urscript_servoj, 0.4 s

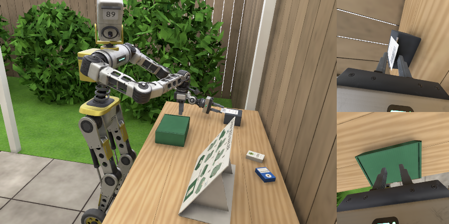R joints 71 9 -73 77 68 -98 59, 478 -3 169, 0 0 -100, 9 -100 0, 34. L joints 50 36 -82 46 -81 -25 72, 689 344 79, 99 -4 -17, -17 1 -99, 28. Torso joints 459. Base. Camera 751 -1349 749, -23 89 -39, 96 27 5
servoj([1.2398, 0.1612, -1.2741, 1.3463, 1.1921, -1.7157, 1.0218]) # right
rq_move(175) # right
servoj([0.8789, 0.6336, -1.4236, 0.8102, -1.4200, -0.4331, 1.2489]) # left
rq_move(190) # left
set_torso([0.459])
set_base([0.000, 0.000, 0.0000])

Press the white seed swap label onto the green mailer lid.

servoj([0.8848, 0.6242, -1.4275, 0.7935, -1.4271, -0.4293, 1.2604]) # left
rq_move(209) # left
set_base([0.000, 0.000, -0.0002])
